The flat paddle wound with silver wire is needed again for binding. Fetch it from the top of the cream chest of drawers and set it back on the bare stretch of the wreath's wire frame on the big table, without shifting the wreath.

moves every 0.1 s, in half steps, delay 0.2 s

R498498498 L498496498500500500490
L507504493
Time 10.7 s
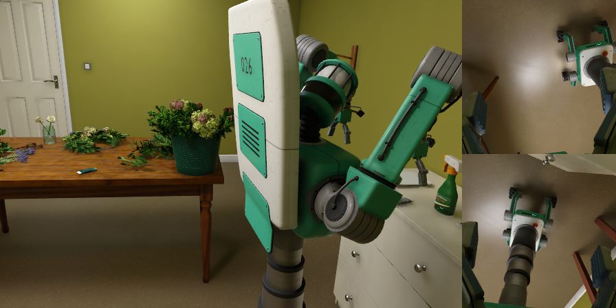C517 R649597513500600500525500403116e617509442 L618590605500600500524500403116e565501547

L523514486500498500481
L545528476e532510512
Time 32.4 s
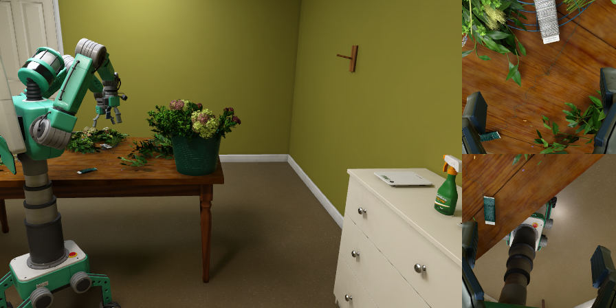C517 R347597698500600500569500428116e355509620 L293630805501600500568499573116e279530734

hold
hold
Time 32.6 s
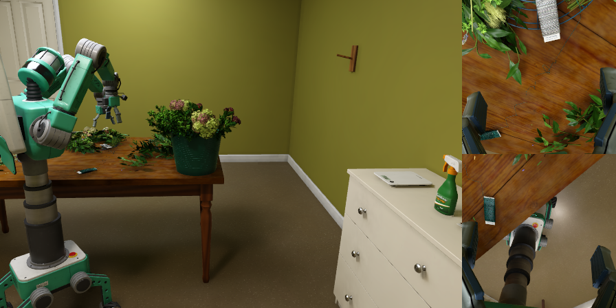C517 R347597698500600500569500428116e355509620 L293630805501600500568500573116e279530734

hold
hold
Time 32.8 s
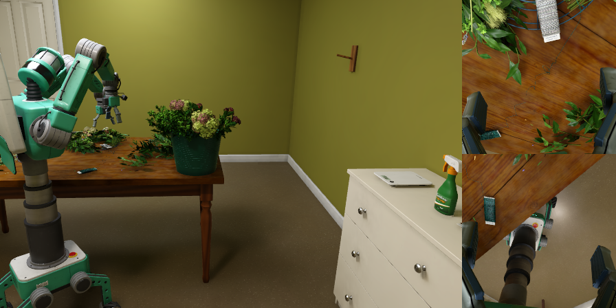C517 R347597698500600500569500428116e354509620 L293630805501600500568500573116e279530734

hold
hold
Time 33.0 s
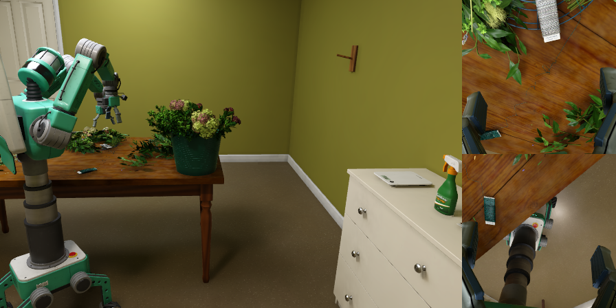C517 R347597698500600500569500428116e354509620 L293630805501600500568500573116e279530734

hold
hold
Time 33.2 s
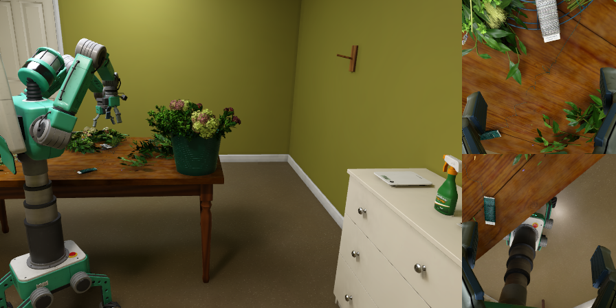C517 R347597698500600500569500428116e354509620 L293630805501600500568500573116e279530734

hold
hold
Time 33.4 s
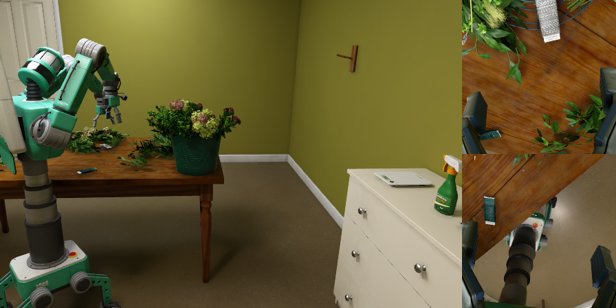C517 R347597698500600500569500428116e354509620 L293630805501600500568500573116e279530734

done
